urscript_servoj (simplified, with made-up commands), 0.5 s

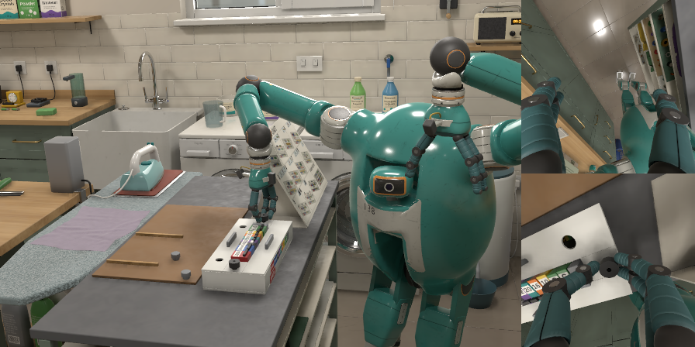R joints 81 106 -76 142 97 -74 -137, 272 -327 969, 0 1 -100, -98 -19 -1, 21, tips 0 -20 146, 12 17 147, -12 19 147. L joints 118 81 -73 92 -63 113 -46, 409 305 1242, 0 0 -100, 0 -100 0, 126, tips 0 75 145, 12 -74 147, -12 -74 147. Torso joints 481. Base. Camera 1508 882 1647, -68 -67 -30, -69 72 -5
right: servoj([1.4055, 1.8499, -1.3230, 2.4749, 1.6975, -1.2863, -2.3902])
right: rq_move(212)
right: set_thumb([0.000, -0.020, 0.146])
right: set_index([0.012, 0.017, 0.147])
right: set_middle([-0.012, 0.019, 0.147])
left: servoj([2.0617, 1.4071, -1.2678, 1.6078, -1.0982, 1.9774, -0.8073])
left: rq_move(0)
left: set_thumb([0.000, 0.075, 0.145])
left: set_index([0.012, -0.074, 0.147])
left: set_middle([-0.012, -0.074, 0.147])
set_torso([0.481])
set_base([0.000, 0.000, 0.0000])

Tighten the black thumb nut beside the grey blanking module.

right: servoj([1.3624, 1.8475, -1.2787, 2.4751, 1.6966, -1.2933, -1.1947])
right: rq_move(252)
right: set_thumb([0.000, 0.005, 0.134])
right: set_index([0.012, 0.001, 0.140])
right: set_middle([-0.012, 0.001, 0.140])
left: servoj([2.0610, 1.4070, -1.2682, 1.6066, -1.0989, 1.9771, -0.8088])
set_base([0.000, 0.000, 0.0001])
